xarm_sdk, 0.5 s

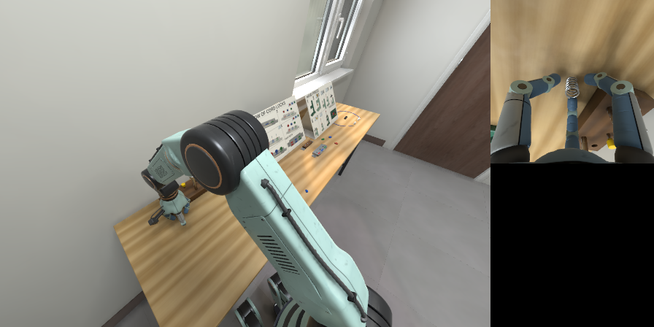R 488 176 27, 1 1 -100, 100 0 1, 43, tips 0 -29 147, 26 15 147, -25 15 147. Base. Head -35 42. Camera 52 162 640, 60 -43 -67, -58 -82 0
arm.set_servo_cartesian([488.5, 175.6, 26.5, 179.6, -0.4, 90.2])
arm.set_gripper_position(257)
arm.move_thumb(0.0, -29.3, 147.2)
arm.move_index(25.7, 15.1, 147.0)
arm.move_middle(-25.2, 14.9, 146.9)
base.move(0.0, 0.0, 0.0)
head.move(-35.4, 42.4)

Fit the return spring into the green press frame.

arm.set_servo_cartesian([488.2, 175.4, 25.7, 179.6, -0.4, 90.2])
arm.set_gripper_position(97)
arm.move_thumb(0.0, -14.6, 146.8)
arm.move_index(14.7, 8.1, 147.0)
arm.move_middle(-14.2, 7.9, 146.9)
base.move(-0.1, 0.0, 0.0)
head.move(-35.3, 42.4)
